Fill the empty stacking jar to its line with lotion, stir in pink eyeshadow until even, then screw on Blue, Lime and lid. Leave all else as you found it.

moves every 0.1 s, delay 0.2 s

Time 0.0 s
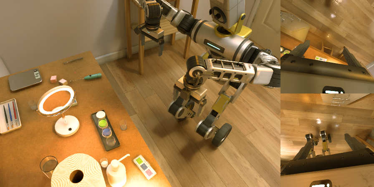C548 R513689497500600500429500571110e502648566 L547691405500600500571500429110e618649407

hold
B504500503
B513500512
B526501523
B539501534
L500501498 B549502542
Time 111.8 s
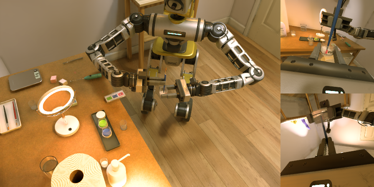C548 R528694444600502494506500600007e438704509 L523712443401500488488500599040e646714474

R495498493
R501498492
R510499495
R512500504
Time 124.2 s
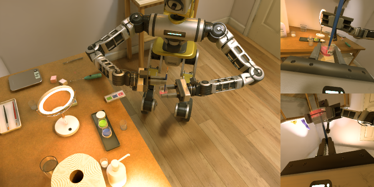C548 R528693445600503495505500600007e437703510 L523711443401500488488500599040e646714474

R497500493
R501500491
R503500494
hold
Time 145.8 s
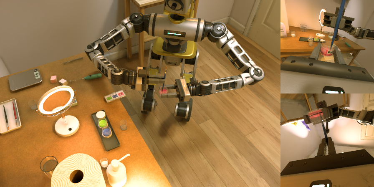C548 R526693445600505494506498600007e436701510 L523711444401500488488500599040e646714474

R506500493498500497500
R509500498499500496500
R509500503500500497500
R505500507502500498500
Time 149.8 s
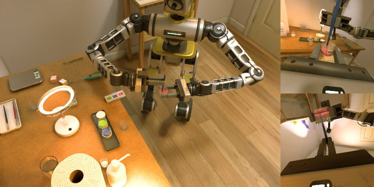C548 R526693443600507495505501600007e437702508 L523711443401500488488500599040e646714474

R509491504503500493500
R512498508505500492500
R509506506504500494500
R503511502
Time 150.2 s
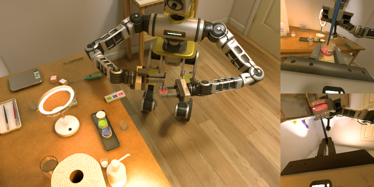C548 R529690445600500495505497600007e438702509 L523711443401500488488500599040e646714474

R498509500499500502500
R495504499498500504500
R493500498498500505500
R492500498499500505500
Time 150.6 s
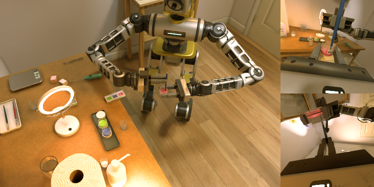C548 R529693445600500495505497600007e437704509 L523711443401500488488500599040e646714474

R492500498499500505500
R493499498499500505500
R498494499500500502500
R504489500500500497500
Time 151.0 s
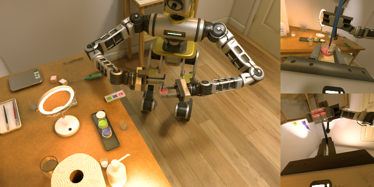C548 R526693444600507495505499600007e436700509 L523711443401500488488500599040e646714474

R511491498498500493500
R514498495497500490500
R509506495497500493500
R503511498
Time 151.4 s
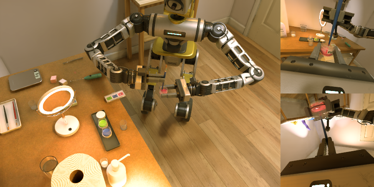C548 R529690443600499495505501600007e439704507 L523711443401500488488500599040e646714474

R498508500500500501500
R496503499500500504500
R494501498499500505500
R493500498499500505500
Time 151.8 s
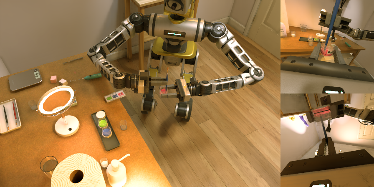C548 R529693443600500495505503600007e439705507 L523711443401500488488500599040e646714474

R493500499499500504500
R494499500499500504500
R498494500500501501500
R503489501501501498500
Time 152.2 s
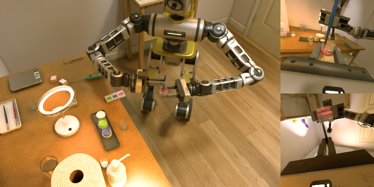C548 R526693442600505495505504600007e438702508 L523711443401500488488500599040e646714474

R506491508506500496500
R507497514510500496500
R504506511507500497500
R501511504e499504503
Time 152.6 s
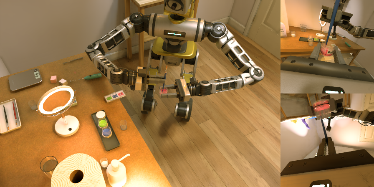C548 R528690445600502494506496600007e437702509 L523711444401500488488500599040e646714474

R498509499499499501500e500499500
R496503497497500503500
R495501496497500503500
R494500495497500503500
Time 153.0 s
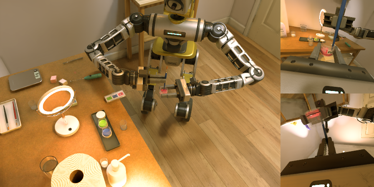C548 R528693446600503495505496600007e437702510 L523711443401500488488500599040e646714474

R495500495497500504500
R496499496497500504500
R499494499499500501500
R503489502501500498500
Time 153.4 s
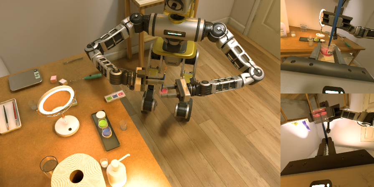C548 R526693444600507495505500600007e437700509 L523711443401500488488500599040e646714474

R510491503502500493500
R514497503503500490500
R510506501502500493500
R503511501
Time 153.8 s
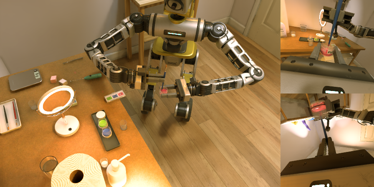C548 R528690445600502495505499600007e438703508 L523711444401500488488500599040e646714474

R498509499499500502500
R495503497498500504500
R494500496498500505500
R492500496498500504500
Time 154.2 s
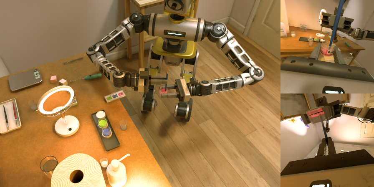C548 R529693444600499495505498600007e438704509 L523711443401500488488500599040e646714474

R492501496497500504500
R494500497497500505500
R497500498498500504500
hold
